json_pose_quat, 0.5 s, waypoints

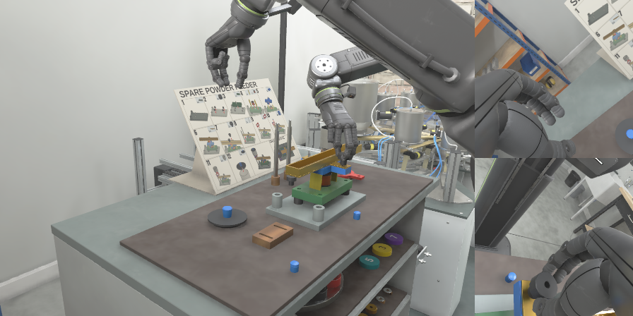R 429 -121 146, -5 4 -100, -82 57 6, 24, tips 12 21 105, 20 58 105, 5 58 105, -8 34 55, -18 33 50. L 534 138 321, 0 0 -100, -100 0 0, 25, tips 13 -21 105, 20 -58 105, 5 -58 105, -8 -34 56, -18 -33 50. Base. Camera 29 688 397, 64 -71 -29, -75 -67 0
{"right": {"position": [0.429, -0.121, 0.146], "rotation": [0.013, 0.462, -0.886, -0.027], "gripper": 0.024, "thumb": [0.012, 0.021, 0.105], "index": [0.020, 0.058, 0.105], "middle": [0.005, 0.058, 0.105], "ring": [-0.008, 0.034, 0.055], "little": [-0.018, 0.033, 0.050]}, "left": {"position": [0.534, 0.138, 0.321], "rotation": [0.001, 0.707, -0.707, -0.001], "gripper": 0.025, "thumb": [0.013, -0.021, 0.105], "index": [0.020, -0.058, 0.105], "middle": [0.005, -0.058, 0.105], "ring": [-0.008, -0.034, 0.056], "little": [-0.018, -0.033, 0.050]}, "base": [0.000, 0.000, 0.000]}

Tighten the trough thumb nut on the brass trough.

{"right": {"position": [0.429, -0.123, 0.144], "rotation": [0.002, 0.057, -0.998, -0.029], "gripper": 0.004, "thumb": [0.014, 0.043, 0.098], "index": [0.019, 0.046, 0.102], "middle": [0.005, 0.047, 0.102], "ring": [-0.008, 0.034, 0.053], "little": [-0.018, 0.033, 0.048]}, "left": {"position": [0.534, 0.138, 0.320], "rotation": [0.000, 0.708, -0.706, -0.001], "thumb": [0.013, -0.019, 0.104], "little": [-0.018, -0.033, 0.051]}}
